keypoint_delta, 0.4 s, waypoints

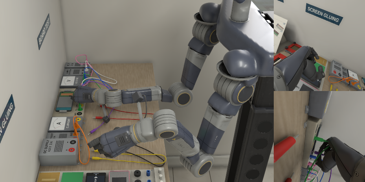R -256 944 1398, -27 39 88, -96 -9 -26, 0, tips 17 36 106, 19 56 108, 7 45 63, -10 43 56, -22 42 51. L -114 756 870, -52 59 62, 76 0 65, 14, tips 17 -27 106, 17 -68 108, 6 -44 74, -10 -40 66, -21 -39 60. Base. Camera 999, 0 55 84, 100 -1 0

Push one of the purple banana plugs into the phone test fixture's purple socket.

R501506500501497501501498501t502513493i503488492m500500500r500500500l500500500 L499500500504500503498500497t499500500i500500500m500500500r500500500l500500500 B500500500
